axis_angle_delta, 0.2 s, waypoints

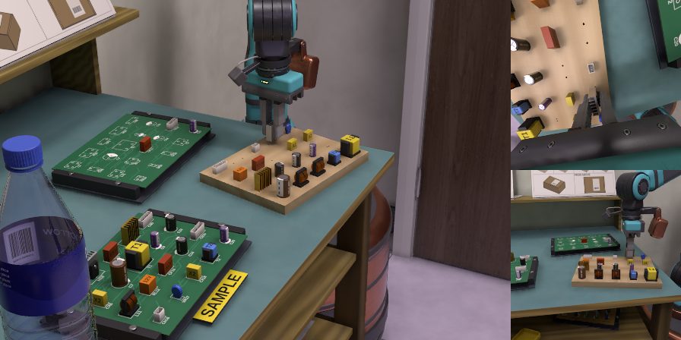R 427 268 889, 0 0 -100, -1 -100 0, 15. Camera 1655 1109 1582, -72 -52 -46, -58 82 -2

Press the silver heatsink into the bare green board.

position: 0.0 0.0 2.0; rotation: 0.00 0.01 -1.00 9.0; gripper: 0.0
